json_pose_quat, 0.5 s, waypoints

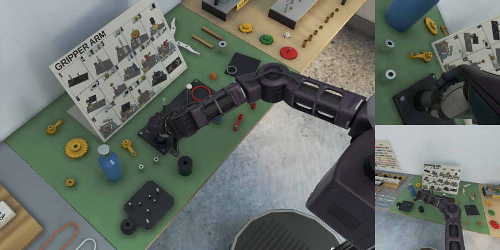R 581 126 47, 12 -25 -96, 92 40 1, 20, tips 13 22 104, 20 55 105, 5 55 105, -8 35 47, -18 35 43. Base. Camera 121 480 1022, 37 -38 -85, -72 -69 0
{"arm": {"position": [0.581, 0.126, 0.047], "rotation": [0.118, 0.545, 0.827, -0.072], "gripper": 0.020, "thumb": [0.013, 0.022, 0.104], "index": [0.020, 0.055, 0.105], "middle": [0.005, 0.055, 0.105], "ring": [-0.008, 0.035, 0.047], "little": [-0.018, 0.035, 0.043]}, "base": [0.000, 0.000, 0.000]}

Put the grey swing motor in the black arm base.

{"arm": {"position": [0.581, 0.125, 0.046], "gripper": 0.040, "thumb": [0.013, 0.012, 0.104], "index": [0.020, 0.066, 0.105], "middle": [0.005, 0.066, 0.105], "ring": [-0.008, 0.035, 0.050], "little": [-0.018, 0.034, 0.046]}}
